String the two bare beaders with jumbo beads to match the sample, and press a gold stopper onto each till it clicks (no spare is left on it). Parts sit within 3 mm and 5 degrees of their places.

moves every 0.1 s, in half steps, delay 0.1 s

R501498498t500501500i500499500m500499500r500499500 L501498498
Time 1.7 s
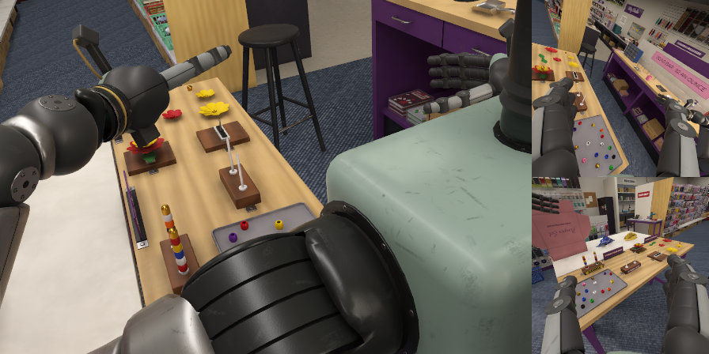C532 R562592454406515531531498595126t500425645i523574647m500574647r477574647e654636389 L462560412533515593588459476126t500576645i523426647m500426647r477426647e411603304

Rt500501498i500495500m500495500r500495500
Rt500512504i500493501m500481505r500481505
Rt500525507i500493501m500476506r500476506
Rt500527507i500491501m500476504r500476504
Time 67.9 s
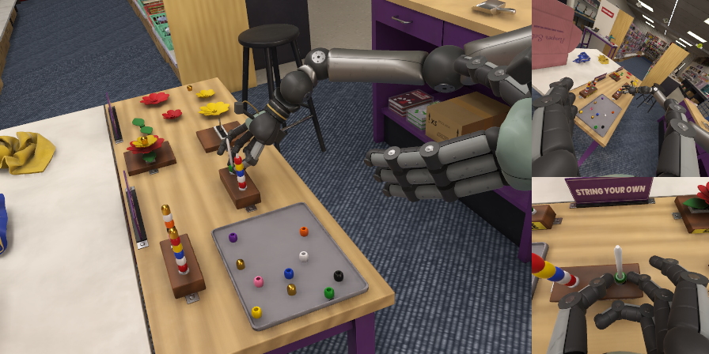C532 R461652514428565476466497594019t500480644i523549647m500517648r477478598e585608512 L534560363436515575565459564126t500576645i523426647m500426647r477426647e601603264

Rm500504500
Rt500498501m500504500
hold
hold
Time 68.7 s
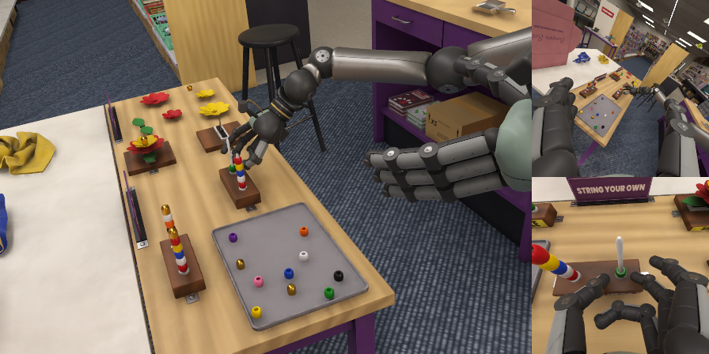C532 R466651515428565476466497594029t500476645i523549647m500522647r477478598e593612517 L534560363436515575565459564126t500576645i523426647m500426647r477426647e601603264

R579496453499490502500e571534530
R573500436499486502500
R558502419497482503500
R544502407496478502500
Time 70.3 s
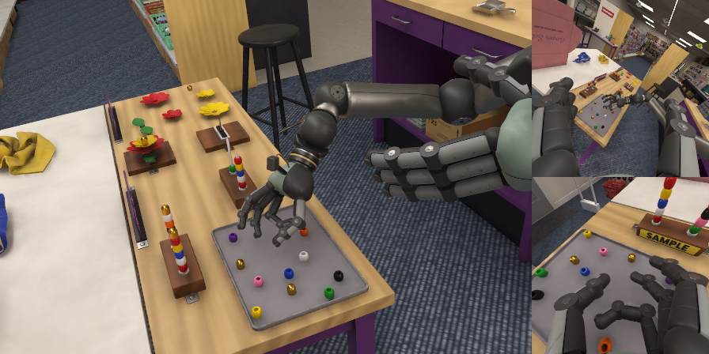C532 R480653438451558435419497559029t500476645i523549647m500522647r477478598e586624499 L534560363436515575565459564126t500576645i523426647m500426647r477426647e601603264

R492498434499490502500
R494498459499494502500
R500500482
R501498496
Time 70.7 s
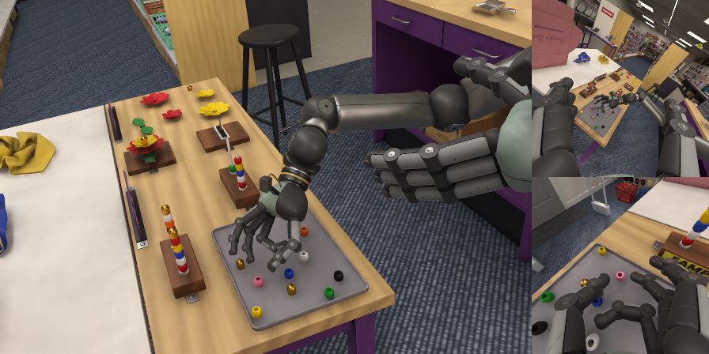C532 R478653425455557431415497553029t500476645i523549647m500522647r477478598e582623494 L534560362436515575565459564126t500576645i523426647m500426647r477426647e601603264

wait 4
R503498503
hold
R503498503
hold
hold
R498508496
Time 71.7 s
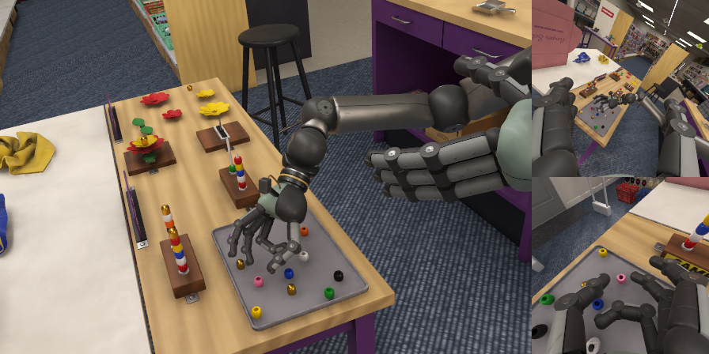C532 R478653425455557432416497553029t500476645i523549647m500522647r477478598e582623494 L534560363436515575565459564126t500576645i523426647m500426647r477426647e601603264

R496516492
R495522491
R497524495
R500524497
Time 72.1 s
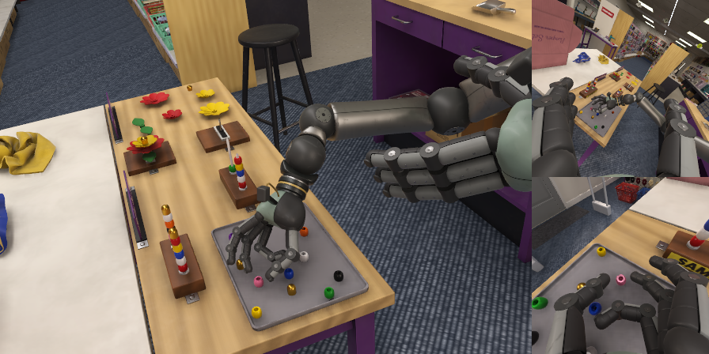C532 R477658424455557432416497553029t500476645i523549647m500522647r477478598e581624492 L534560362436515575565459564126t500576645i523426647m500426647r477426647e601603264

R503518500
R504510501
hold
hold
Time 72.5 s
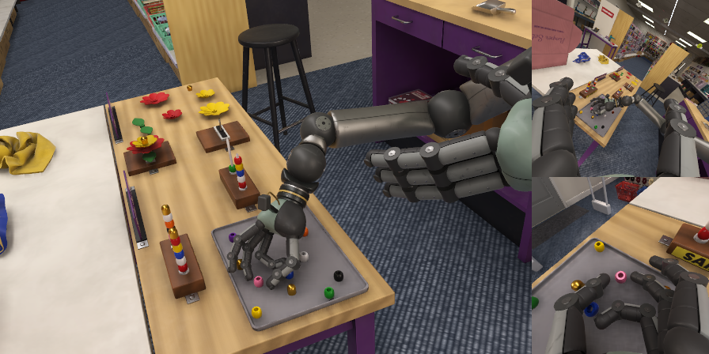C532 R477661424455557432416497553029t500476645i523549647m500522647r477478598e582625491 L534560363436515575565459564126t500576645i523426647m500426647r477426647e601603264

hold
Rt500507501m500497501
hold
Rt500507500m500497501
Rm500496501
Rm500495500
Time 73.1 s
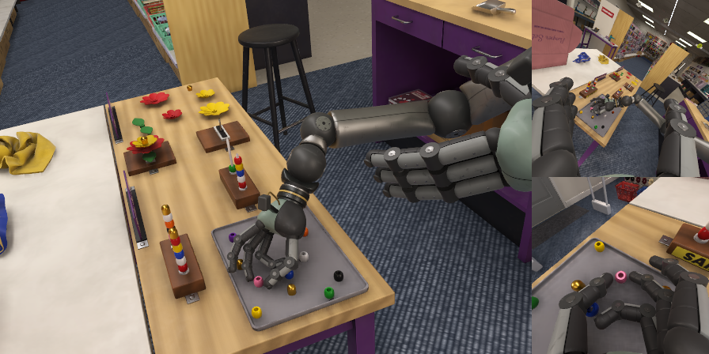C532 R477661424455557432416497553021t500482645i523549647m500520648r477478598e582625491 L534560363436515575565459564126t500576645i523426647m500426647r477426647e601603264

Rm500495500
Rm500494499
Rt500501500m500494499
Rt500502500m500492498
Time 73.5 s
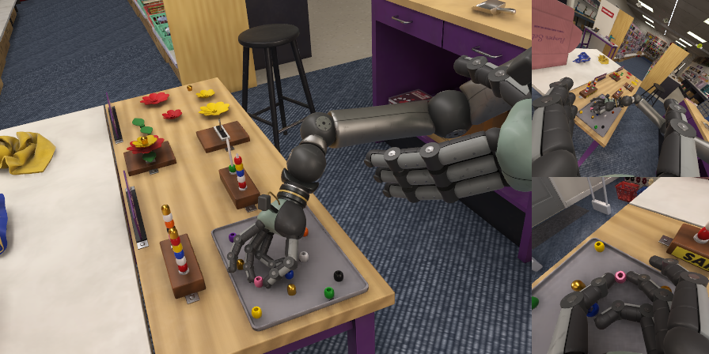C532 R477661424455557432416497553015t500483645i523549647m500515649r477478598e582625491 L534560363436515575565459564126t500576645i523426647m500426647r477426647e601603264

Rt500503499m500493497
Rt500505499
Rt500507498
R502494501t500508497
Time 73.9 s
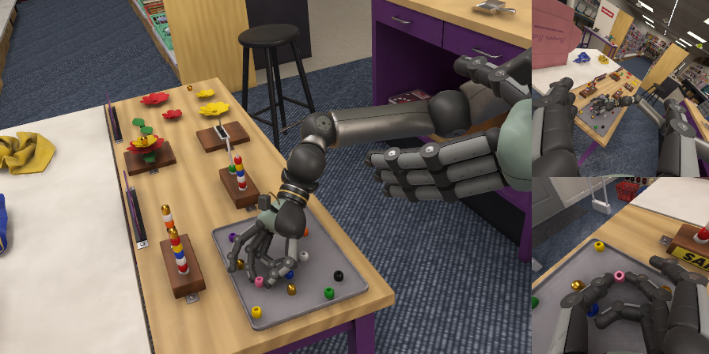C532 R477661424455557432416497553014t500482646i523549647m500513648r477478598e582625491 L534560363436515575565459564126t500576645i523426647m500426647r477426647e601603264

R502480501t500508496
R502462504
R499448520
R494438539500502500500
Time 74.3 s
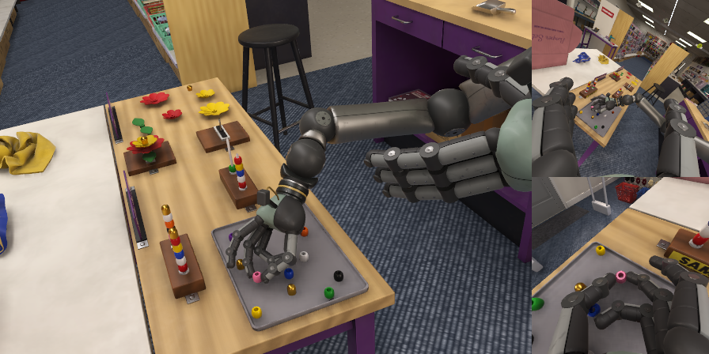C532 R477656424455557431416497553013t500485644i523549647m500516648r477478598e581623493 L534560362436515575565459564126t500576645i523426647m500426647r477426647e601603264

R491438559500508500500
R488442575500512500500
R486446587500516500500
R487450590500518500500
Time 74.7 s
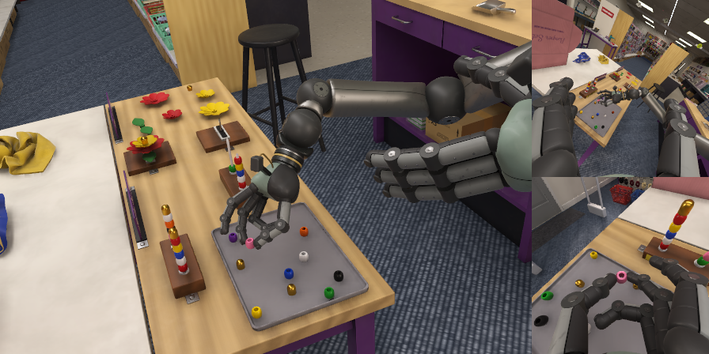C532 R474643438450557435419497559013t500486644i523549647m500516648r477478598e581618500 L534560363436515575565459564126t500576645i523426647m500426647r477426647e601603264

R487454592500520500500
R485458591500522500500
R484460595500524500500
R484466595500524500500
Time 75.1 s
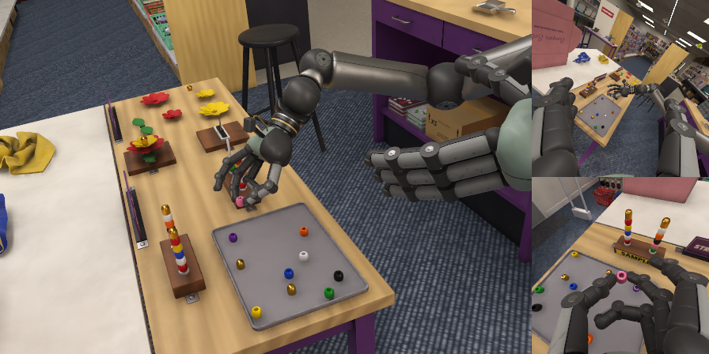C532 R470633458441557443430497571013t500486644i523549647m500516648r477478598e584613507 L534560363436515575565459564126t500576645i523426647m500426647r477426647e601603264

R486470597500524500500
R486474597500524500500e509474528
R483478600502524501500
R485482598502522501500
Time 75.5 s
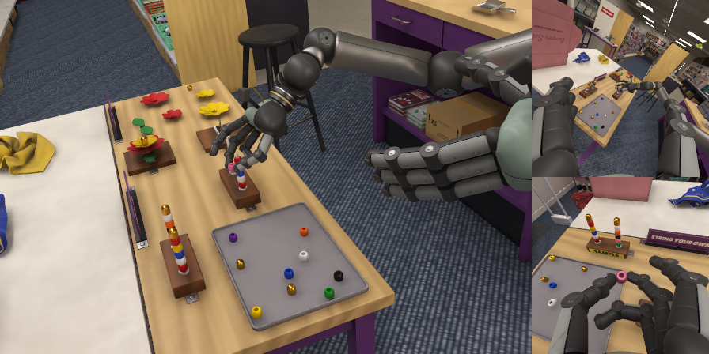C532 R466627479431557455443497582013t500486644i523549647m500516648r477478598e586609513 L534560363436515575565459564126t500576645i523426647m500426647r477426647e601603264

R485488598500522500500
R483490600500520500500
R484494595503518500500
R486496587503516500500
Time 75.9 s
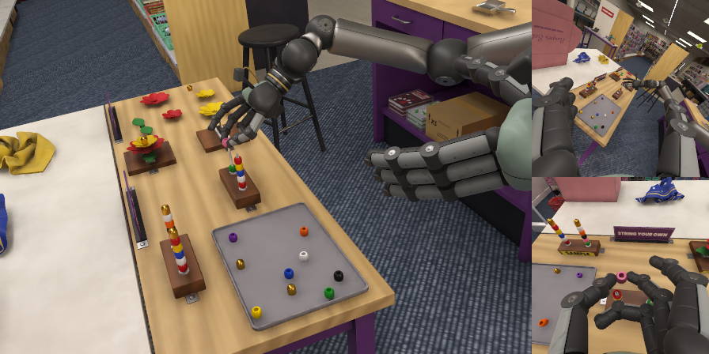C532 R462625501425557466456497590013t500486644i523549647m500516648r477478598e587603516 L534560363436515575565459564126t500576645i523426647m500426647r477426647e601603264

R491496565500510500500
R496496543500506500500
R499498520
hold
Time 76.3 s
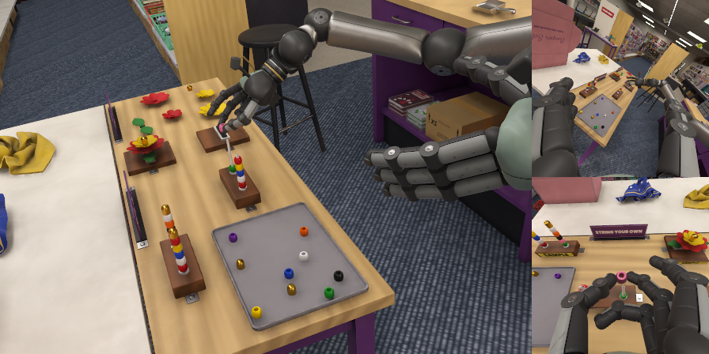C532 R460625514424558471463497593013t500486644i523549647m500516648r477478598e585600516 L534560363436515575565459564126t500576645i523426647m500426647r477426647e601603264

hold
hold
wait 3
R503496497
hold
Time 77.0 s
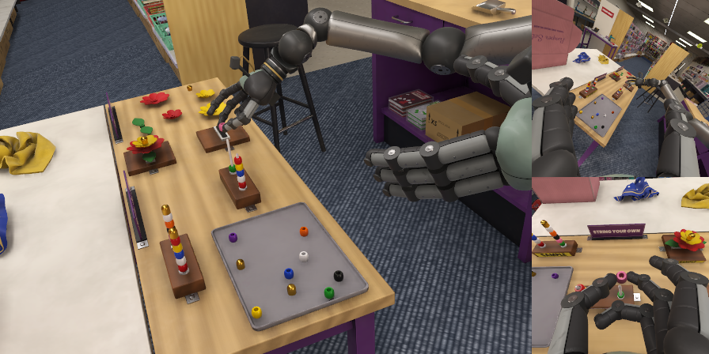C532 R460625514423558471463497593013t500486644i523549647m500516648r477478598e585600516 L534560363436515575565459564126t500576645i523426647m500426647r477426647e601603264

hold
hold
R507510498
R511522496
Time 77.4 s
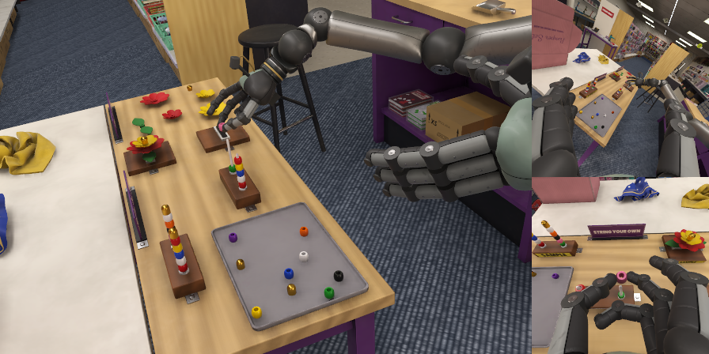C532 R460626514423558471463497593013t500486644i523549647m500516648r477478598e586601516 L534560363436515575565459564126t500576645i523426647m500426647r477426647e601603264

R511526499
R507526501
R503522500
R501522498
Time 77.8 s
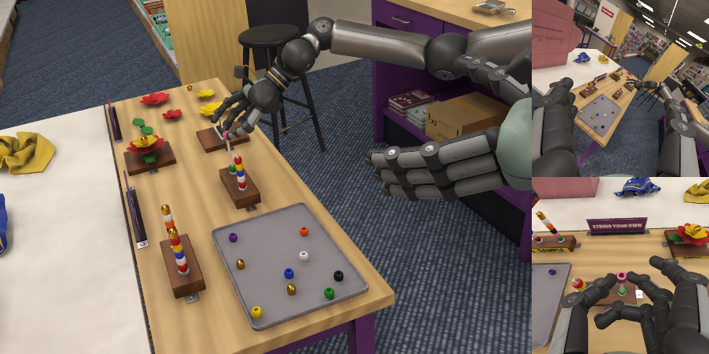C532 R461632514423558471463497593013t500486644i523549647m500516648r477478598e587604516 L534560363436515575565459564126t500576645i523426647m500426647r477426647e601603264

R504532498
R504544498
R503554500
R501556498
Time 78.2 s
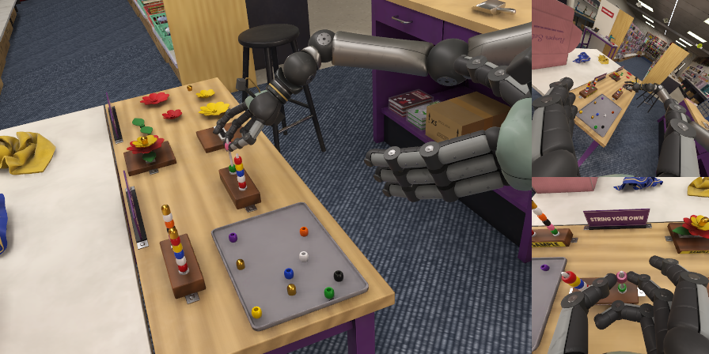C532 R461641514423558471463497593013t500486643i523549647m500516648r477478598e588607515 L534560363436515575565459564126t500576645i523426647m500426647r477426647e601603264

R501548498
R503532500
R503514500
R503504500
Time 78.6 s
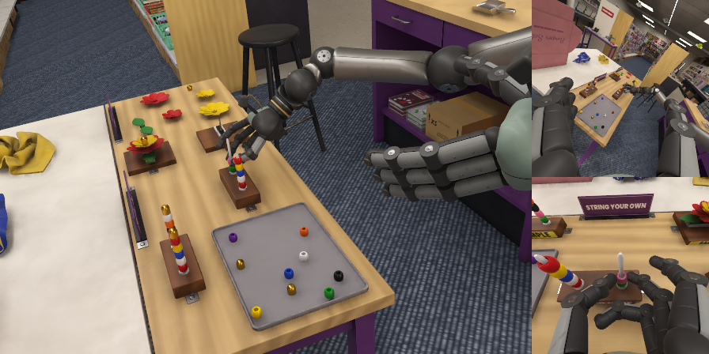C532 R461649514423558471463497593013t500486643i523549647m500516648r477478598e588610514 L534560363436515575565459564126t500576645i523426647m500426647r477426647e601603264

hold
hold
Rt500493500m500504500
Rt500495499
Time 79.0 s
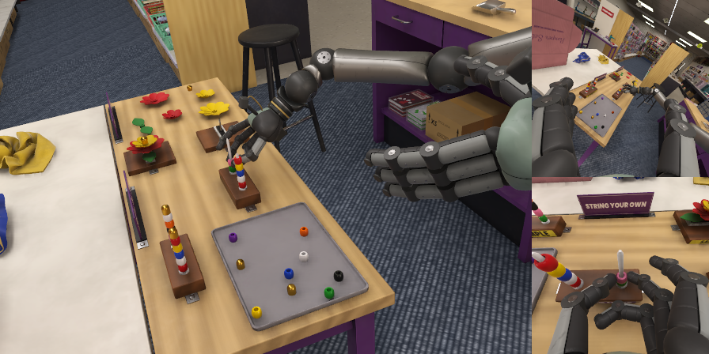C532 R461649514423558471463497593014t500485643i523549647m500517648r477478598e588610514 L534560363436515575565459564126t500576645i523426647m500426647r477426647e601603264

Rt500496498m500503499
Rt500493500m500504500
Rt500494501m500503499
Rt500495502m500503499
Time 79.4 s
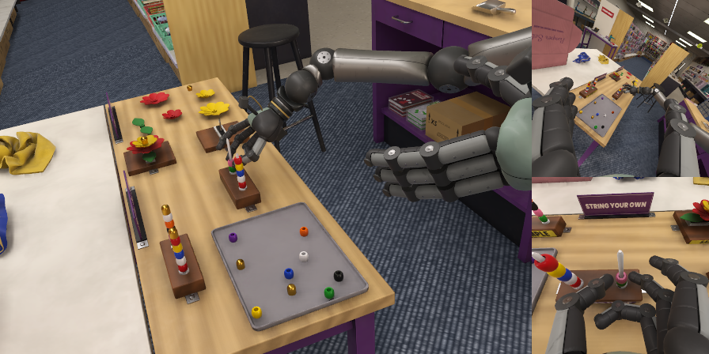C532 R461649514423558471463497593025t500479643i523549647m500521648r477478598e588610514 L534560363436515575565459564126t500576645i523426647m500426647r477426647e601603264

Rt500497502
hold
hold
R520494504
R540490504
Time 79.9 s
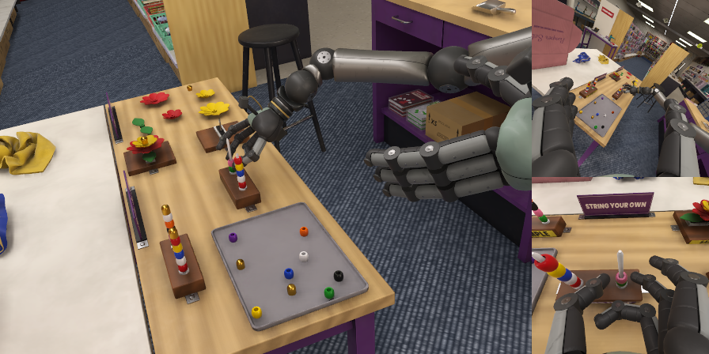C532 R462648514423558471463497593029t500476645i523549647m500523647r477478598e590611515 L534560363436515575565459564126t500576645i523426647m500426647r477426647e601603264

R560492487e564528532
R569496456
R571500429498502499500
R562502414498502499500
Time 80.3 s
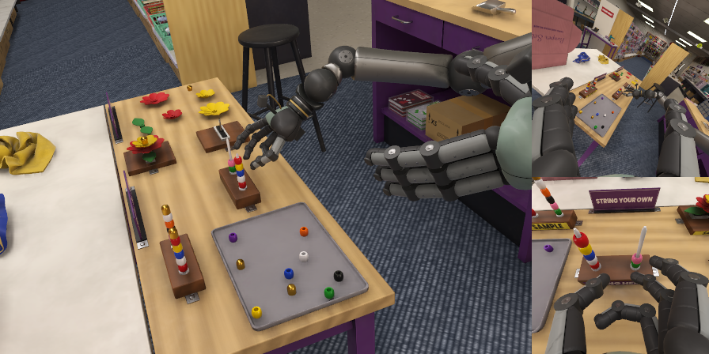C532 R476648506423558472464497593029t500476645i523549647m500523647r477478598e605618521 L534560363436515575565459564126t500576645i523426647m500426647r477426647e601603264

R557504405501500498500
R555504403503500497500
R556502406500502497500
R556502406500502497500
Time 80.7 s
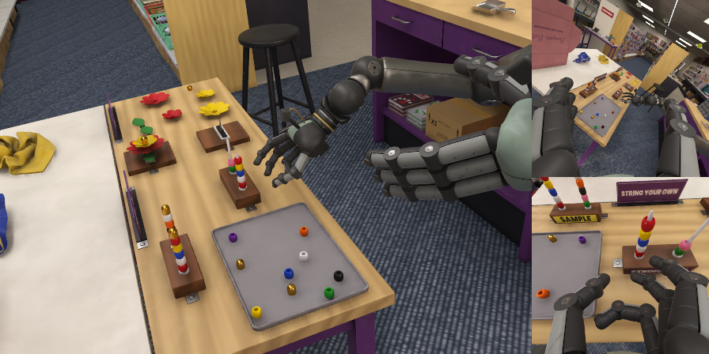C532 R488649486424560474465497594029t500476645i523549647m500523647r477478598e614625520 L534560363436515575565459564126t500576645i523426647m500426647r477426647e601603264

R555504403501502496500e516520490
R553504404
R548504405500502497500
R548504403501502496500
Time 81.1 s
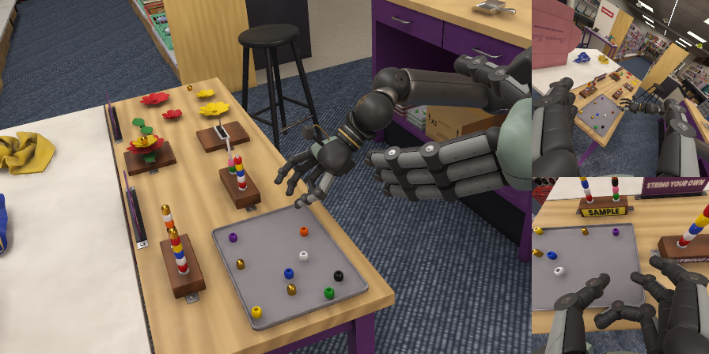C532 R499651465425561475467497594029t500476645i523549647m500523647r477478598e617630517 L534560363436515575565459564126t500576645i523426647m500426647r477426647e601603264

R547504401503502497500
R545504400503502497500
R544504399e486552432
R539502401500500497500e494570400
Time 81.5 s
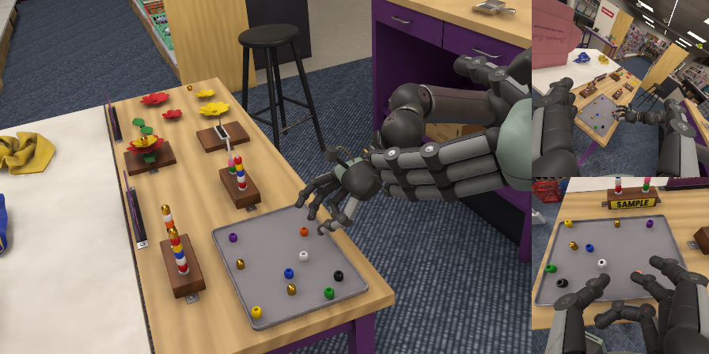C532 R508652444426564478468496595029t500476645i523549647m500523647r477478598e614639507 L534560363436515575565459564126t500576645i523426647m500426647r477426647e601603264

R538504402500502497500e505576380
R536504408501502498500e515564380
R528504430e519542413
R520502457501500498500e515522450
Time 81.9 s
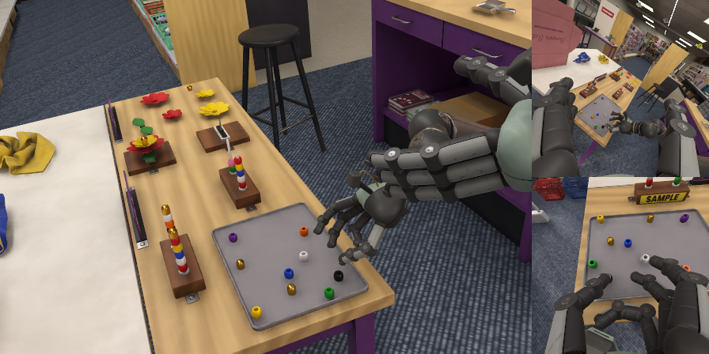C532 R515653425427565479469496595029t500476645i523549647m500523647r477478598e617652484 L534560362436515575565459564126t500576645i523426647m500426647r477426647e601603264

R511500480e506508477
R504498495e501502493
hold
hold
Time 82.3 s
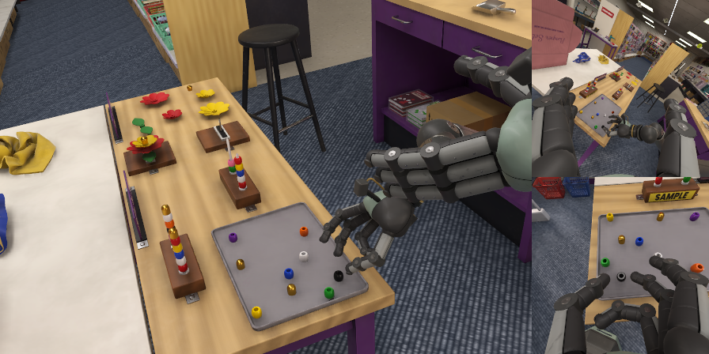C532 R516654422427565479469496595029t500476645i523549647m500523647r477478598e618653481 L534560362436515575565459564126t500576645i523426647m500426647r477426647e601603264

hold
hold
hold
R502498504
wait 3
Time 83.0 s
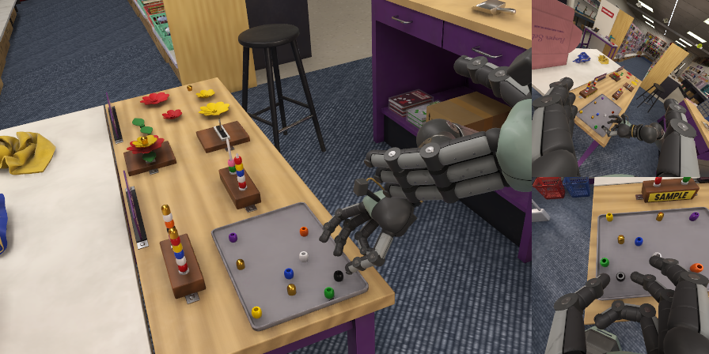C532 R516653422427565479469496595029t500476645i523549647m500523647r477478598e618653481 L534560362436515575565459564126t500576645i523426647m500426647r477426647e601603264

R496506499
R490516497
R488522498
R493524502
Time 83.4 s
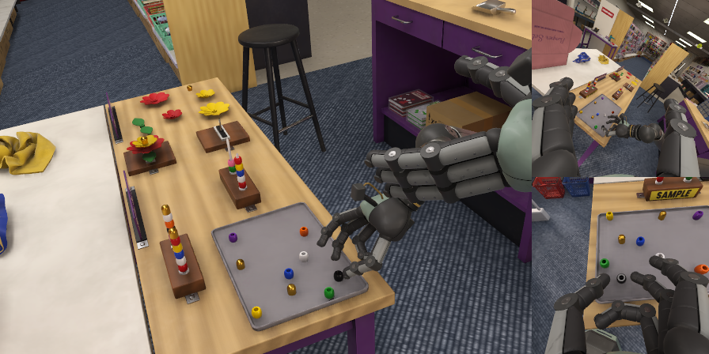C532 R514657421427566479469496595029t500476645i523549647m500523647r477478598e617651486 L534560362436515575565459564126t500576645i523426647m500426647r477426647e601603264

R499524502
R502520501
R502510501
hold
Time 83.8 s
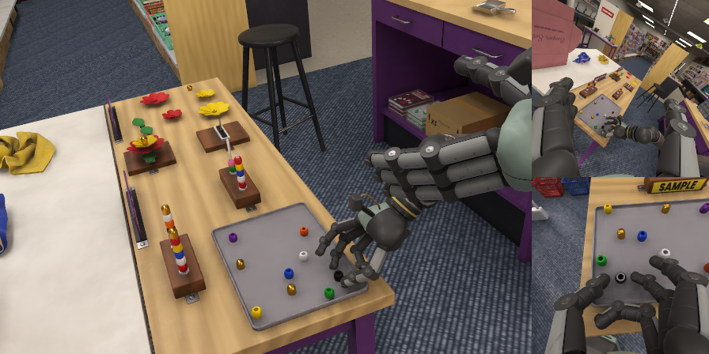C532 R514661422427565479469496595029t500476645i523549647m500523647r477478598e618649491 L534560362436515575565459564126t500576645i523426647m500426647r477426647e601603264

hold
Rt500507501m500496501
Rm500497501
Rt500507500m500497501
Rm500497501
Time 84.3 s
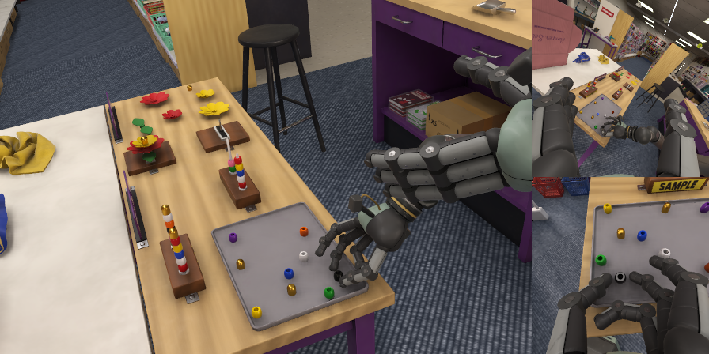C532 R514661421427565479469496595021t500481645i523549647m500520648r477478598e618649491 L534560362436515575565459564126t500576645i523426647m500426647r477426647e601603264

Rm500496501
Rm500496500
Rt500501500m500494499
Rm500494499
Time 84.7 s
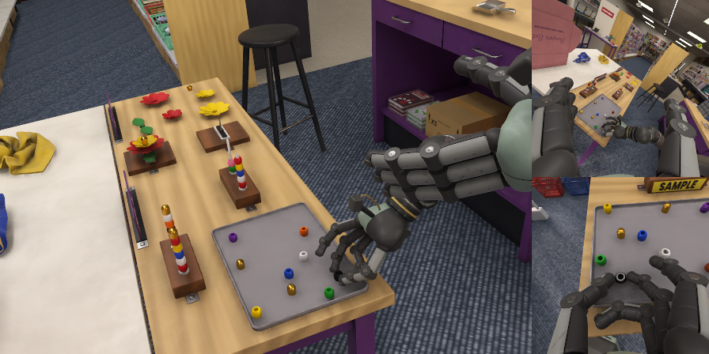C532 R514661421427565479469496595016t500483645i523549647m500516648r477478598e618649491 L534560362436515575565459564126t500576645i523426647m500426647r477426647e601603264

Rm500494499
Rt500503500m500494499
Rt500504499m500493498
Rt500506498
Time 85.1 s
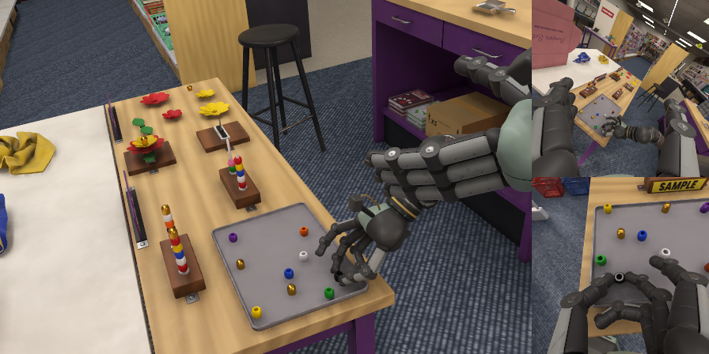C532 R514661421427565479469496595014t500482646i523549647m500514648r477478598e618649491 L534560362436515575565459564126t500576645i523426647m500426647r477426647e601603264

R502496501t500507497
R502480501t500508497
R499462504
R492448522
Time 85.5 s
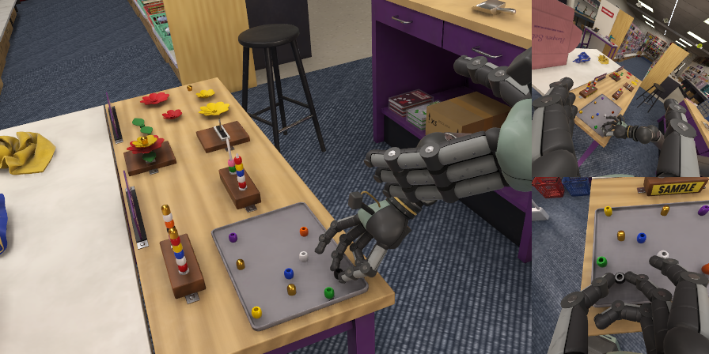C532 R513657422427565478469496595013t500484645i523549647m500514648r477478598e617651486 L534560363436515575565459564126t500576645i523426647m500426647r477426647e601603264

R482446545
R474452567
R467462582e444484480
R464470592e442460569
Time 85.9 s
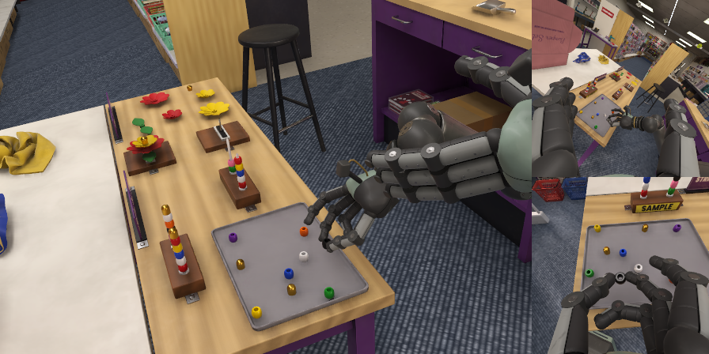C532 R508647434427565478469497595013t500484645i523549647m500514648r477478598e610653471 L534560362436515575565459564126t500576645i523426647m500426647r477426647e601603264

R461470599e453444619
R462470598e469436627
R463470593e484430618
R460470594e491428606
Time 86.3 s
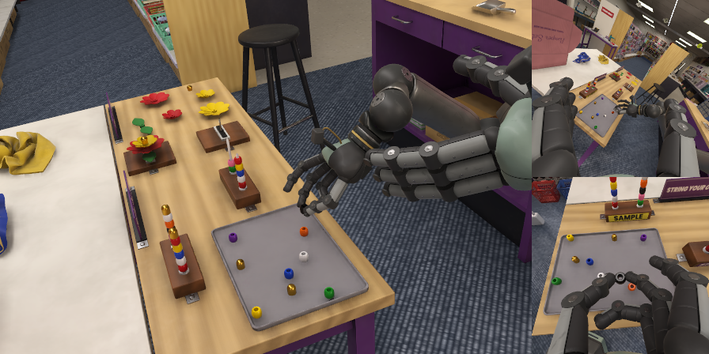C532 R500641455427565479469497595013t500484645i523549647m500514648r477478598e603640497 L534560363436515575565459564126t500576645i523426647m500426647r477426647e601603264

R459470595e491440575
R456470596e488456544
R454472589e481464526
R449472588
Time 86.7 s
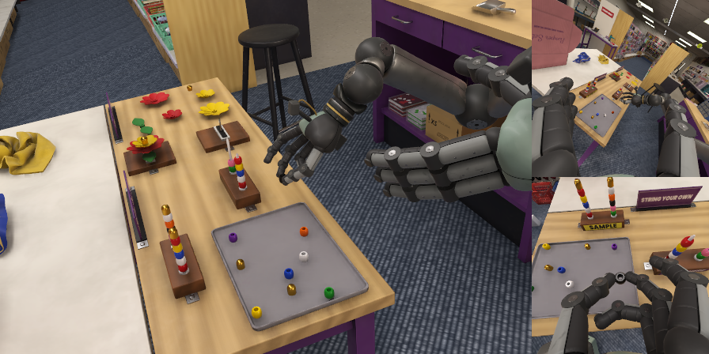C532 R489634475427565478469497595013t500484645i523549647m500514648r477478598e600628509 L534560363436515575565459564126t500576645i523426647m500426647r477426647e601603264

R449476585
R445474587
R442476584
R440478580
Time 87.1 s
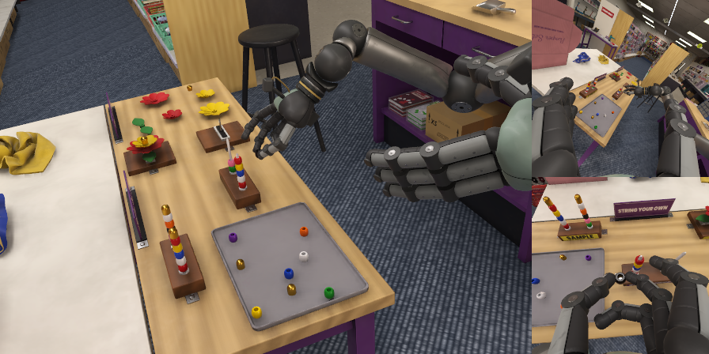C532 R477629493428565478468497595013t500484645i523549647m500514648r477478598e593619512 L534560363436515575565459564126t500576645i523426647m500426647r477426647e601603264

R439478579
R438480573
R441482566
R455488549
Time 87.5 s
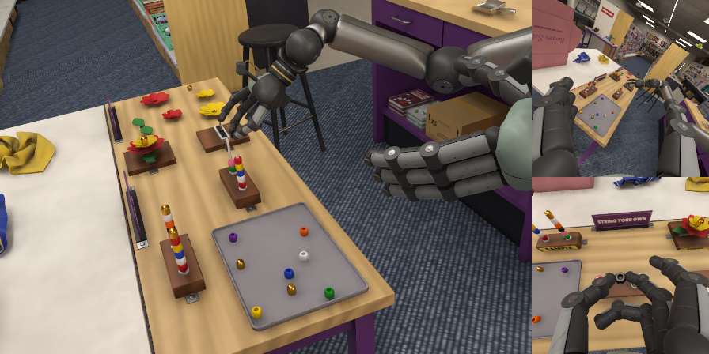C532 R463625509428565478468497595013t500484645i523549647m500515648r477478598e583605511 L534560363436515575565459564126t500576645i523426647m500426647r477426647e601603264

R470492530
R486496514
hold
R503498500
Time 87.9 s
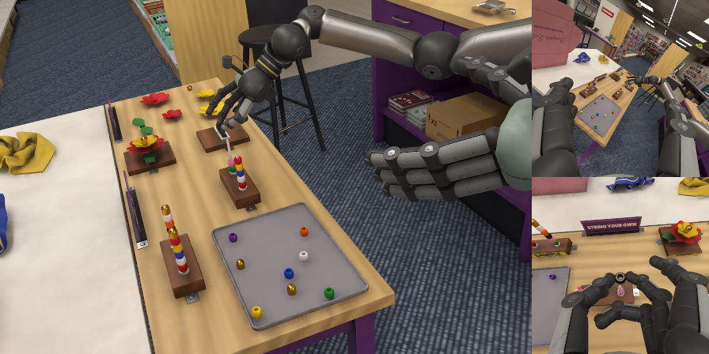C532 R459624514427565478469497595013t500484645i523549647m500515648r477478598e580600510 L534560363436515575565459564126t500576645i523426647m500426647r477426647e601603264

hold
R504500498
R511510499
R516522500
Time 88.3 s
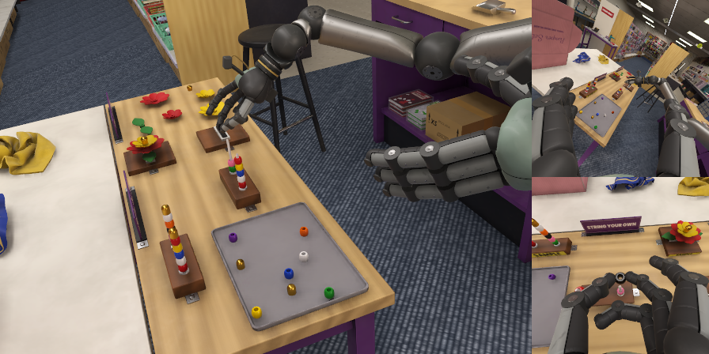C532 R460625514427565478469497595013t500484645i523549647m500515648r477478598e580601511 L534560363436515575565459564126t500576645i523426647m500426647r477426647e601603264

R513528500
R507526501
R503524500
R503526500
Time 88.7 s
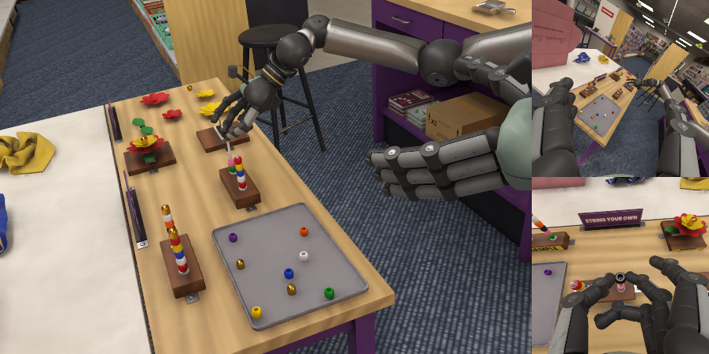C532 R461631514427565478469497595013t500484645i523549647m500514648r477478598e583605511 L534560363436515575565459564126t500576645i523426647m500426647r477426647e601603264

R504542498
R503554500
R501548498
R501534498
